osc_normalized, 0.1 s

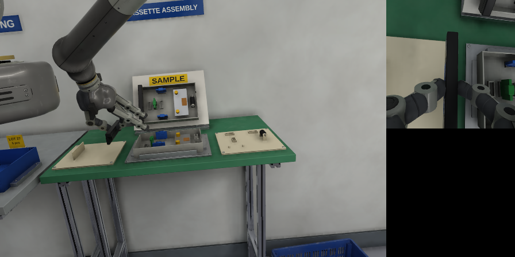R 383 286 91, 38 34 -86, 78 -62 10, 9, tips 0 -17 175, 30 102 174, 0 16 177, -30 109 170. Base. Camera 48 -560 338, 59 75 -31, 76 -64 -8

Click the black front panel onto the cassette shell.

[0.099, -0.073, -0.021, 0.000, 0.000, 0.000, 1.00, 0.000, 0.000, 0.000, 0.000, 0.000, 0.000, 0.000, 0.000, 0.000, 0.000, 0.000, 0.000, 0.000, 0.000, 0.000]
